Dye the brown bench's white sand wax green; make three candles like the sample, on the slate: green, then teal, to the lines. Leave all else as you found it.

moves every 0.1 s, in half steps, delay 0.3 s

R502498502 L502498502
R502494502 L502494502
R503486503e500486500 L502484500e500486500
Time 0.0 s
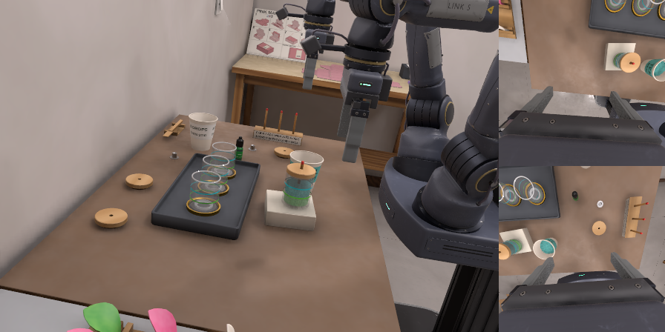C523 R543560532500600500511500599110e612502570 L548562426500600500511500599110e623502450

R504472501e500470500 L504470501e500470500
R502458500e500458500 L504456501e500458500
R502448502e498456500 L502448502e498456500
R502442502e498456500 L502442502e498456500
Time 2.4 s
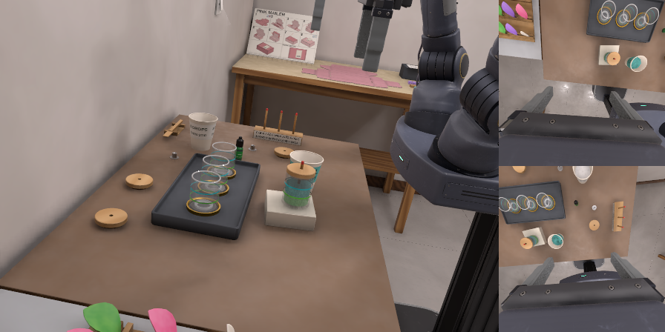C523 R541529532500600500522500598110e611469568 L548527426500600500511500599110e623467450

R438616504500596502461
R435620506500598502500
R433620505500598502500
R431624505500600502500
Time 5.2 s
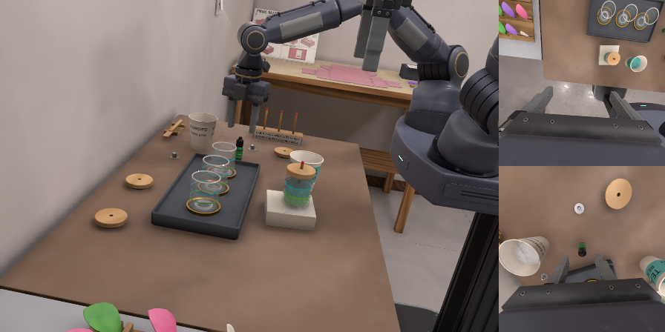C523 R507598534500600500592500461050e578508547 L548527426500600500511500599110e623467450

R502520502
R504510501
hold
R502498500498500500500
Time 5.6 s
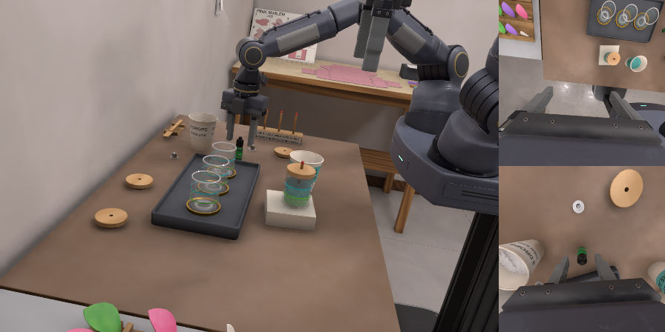C523 R507605534500600500592500461050e576511546 L548527426500600500511500599110e623467450

R502498502498500500463
hold
hold
hold
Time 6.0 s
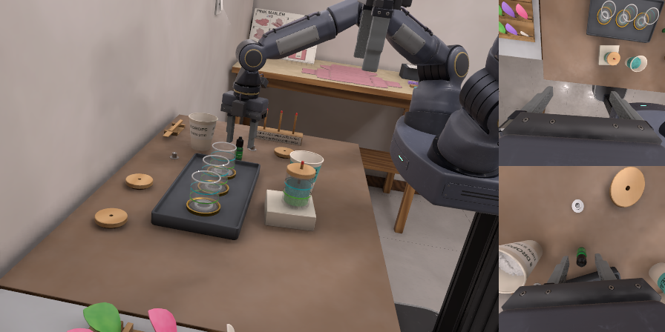C523 R507606534500600500592500460050e576512546 L548527426500600500511500599110e623467450

hold
hold
hold
R502498500500500500492
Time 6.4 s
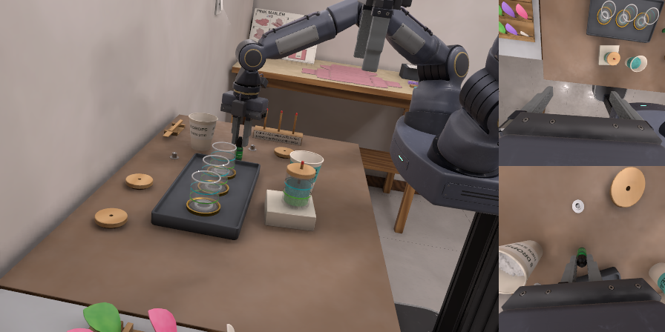C523 R507606534500600500592500461018e576511546 L548527426500600500511500599110e623467450

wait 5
R503490503 L501504521504514501460
R505478505498504502500 L498510547512532503460
R515454514494514501500 L493520585521556505460
R527434525486528499500 L491530613530574505500
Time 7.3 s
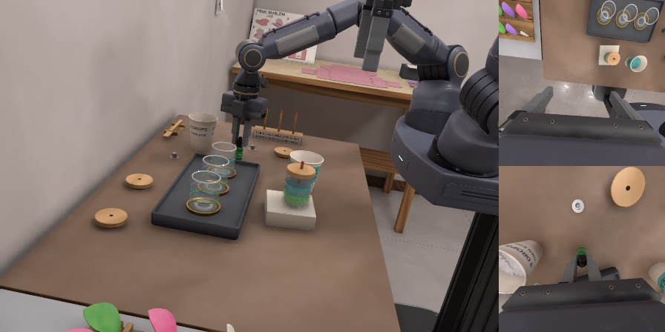C523 R507606534500600500592499461018e576511546 L548527426500600500512500599110e623467450

R544412541476548499500e542408542 L488536633534582506460
R557400556468564495500 L488538643537584506461
R564394562463572490500 L490536641539574509500
R566394562462572485500 L491536639541566509500
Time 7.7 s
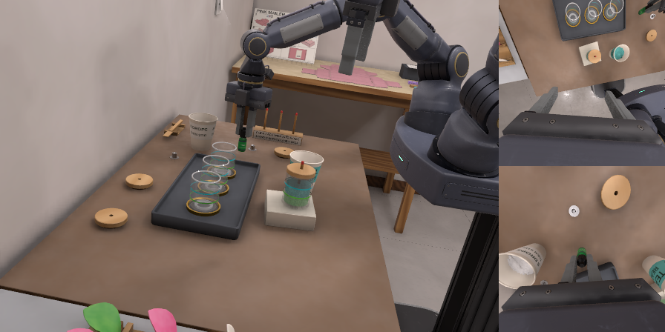C523 R511595537500600492585496448018e582497552 L546533445501598517553485583077e621467450

R566394562463570481500 L488536643542558512500
R559404556466562478500 L489534639542548514500
R545424545471548481500 L486536641543540518500
R530450529481530485500 L485536640543530520500
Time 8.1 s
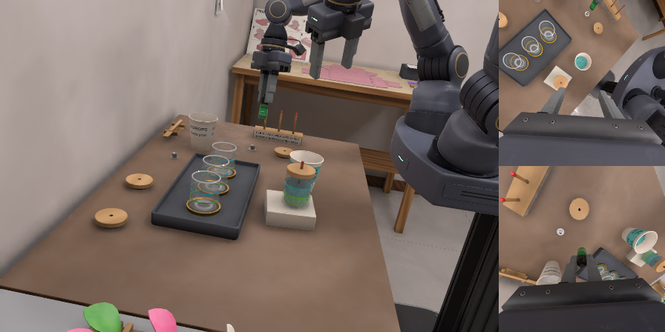C523 R522576548496595470553477419018e593481564 L544540471510592539586472544059e614469449

R517474514492514492500 L482536642544520522500
L480534641543510526500
R502500500500500500500 L479532637540500532500
R502500500 L478530630538492533500
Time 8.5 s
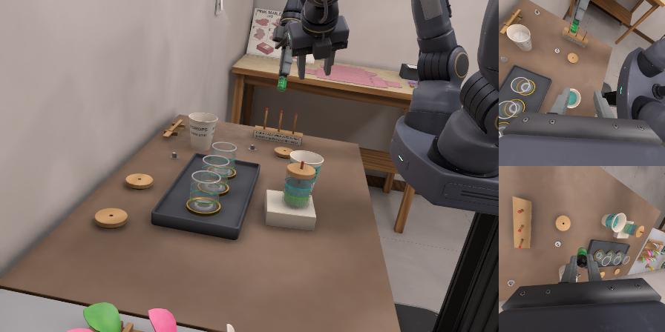C523 R531560557494588453519455413018e604472576 L541548501515578560597475507045e603473448

L479528618534486532500
L480524596526482529500
L486514560517484522500
L493506531509490512500
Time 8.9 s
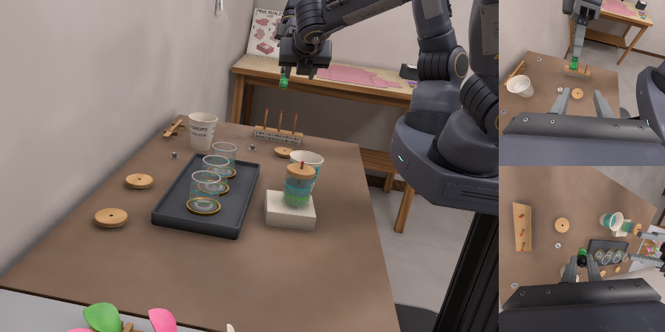C523 R532559558495588452516454413018e604471577 L536556533501556583600498500045e589482447

L497502512
hold
L502500500500498502500
hold
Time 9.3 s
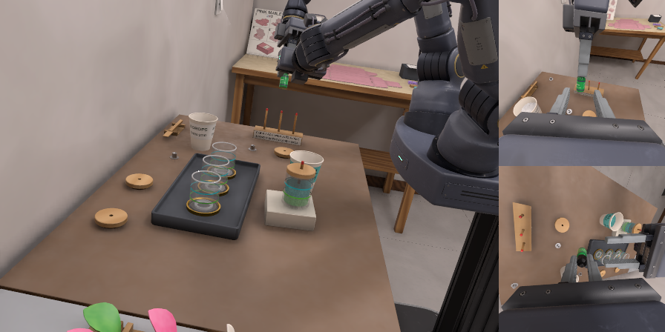C523 R532559558495588452516454413018e604471577 L533558544488547588599510508045e584487444

hold
hold
hold
L502496500
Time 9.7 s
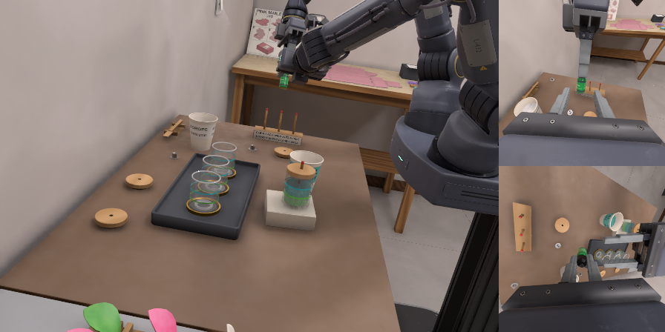C523 R532559558495588452516454413018e604471577 L533559545486546588599511510045e584488444

hold
hold
L504498501
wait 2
L500504508
L500508518
L497516532
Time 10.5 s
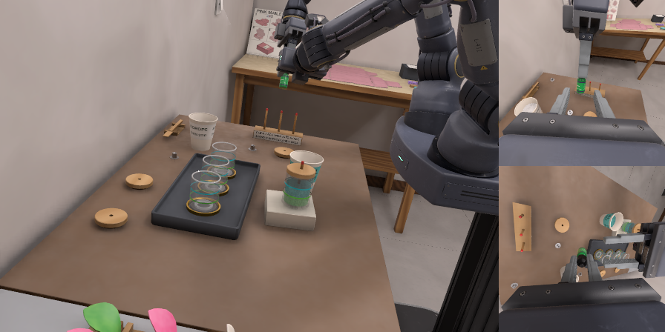C523 R532559558495588452516454413018e604471577 L534558545486546588599511510045e584488444

L495522542
L495524548
L496522546
L497518538
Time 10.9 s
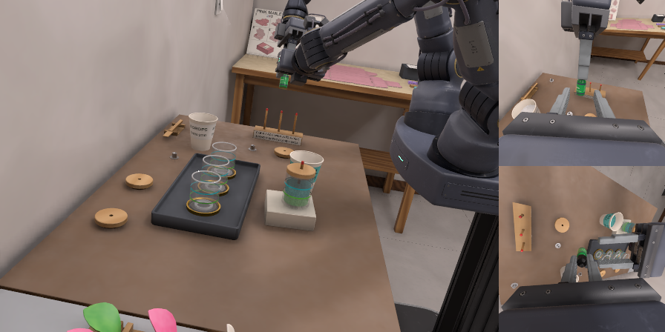C523 R532559558495588452516454413018e604471577 L533561549486546588599511510045e579491446

L499512524
L501504513
hold
hold
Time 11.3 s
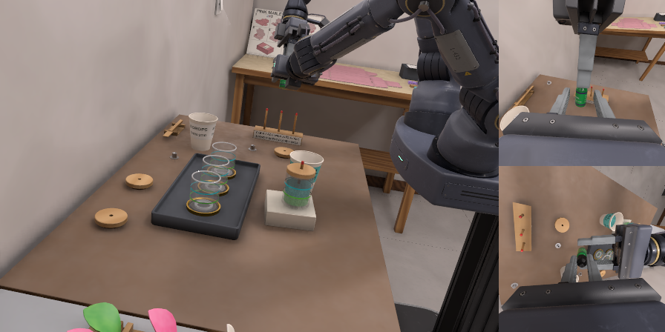C523 R532559558495588452516454413018e604471577 L532566558486546588599511509045e572496450

L502498498500500500471
hold
hold
hold
hold
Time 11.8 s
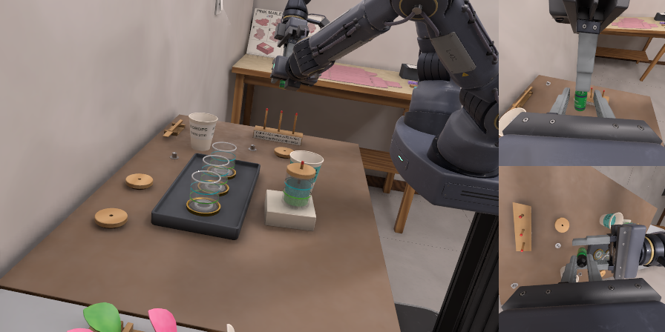C523 R532559558495588452516454413018e604471577 L531566559486546588599511510045e572496450

hold
L503500503500500500494
hold
hold
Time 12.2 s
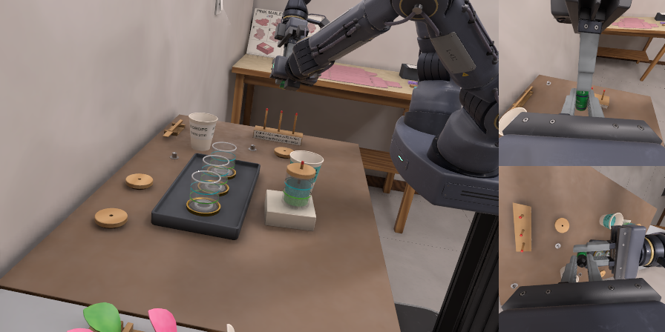C523 R532559558495588452516454413018e604471577 L531566559486546587599511510019e572496450

L504498501
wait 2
R500498500500486508500 L504496501500504498500
R500498500502468519500 L504494501499506496500
R500498500503448531500 L506496501499510496500
R502500500503430540500 L507496504499512494500
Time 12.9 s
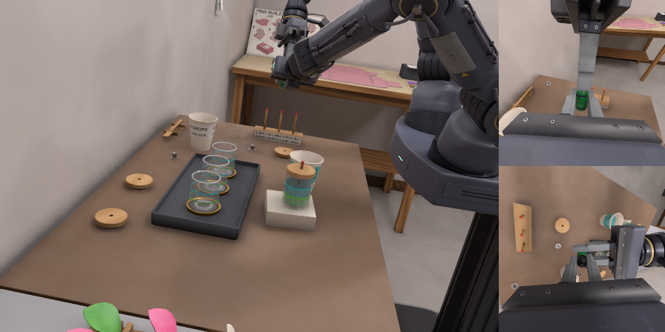C523 R532559558495588452520454413018e604471577 L531566559487546588599511509019e572496451

R502500500504416546500 L505498503500514492500
R502500500505408550500 L505496503500516492500
R502500498504404552500 L506498501500516492500
R502500498504406552500 L506498501500516492500
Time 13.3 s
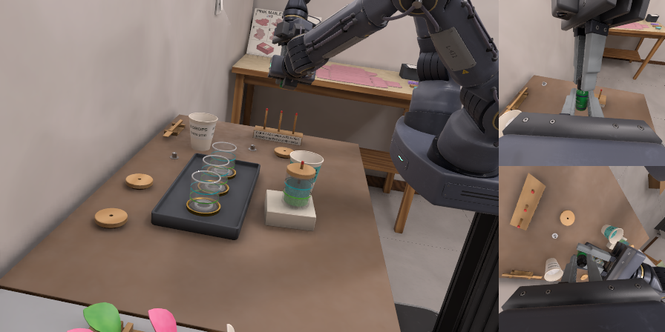C523 R532559558495588452567468434018e605471582 L531566559496547588600506502019e572494454

R502500500504404552500 L506498501500516492500
R502500500506402553500 L506496501500516492500
R502500500504404552500e496504520 L506496501498516491500
R502500498504404552500 L506498501498516491500
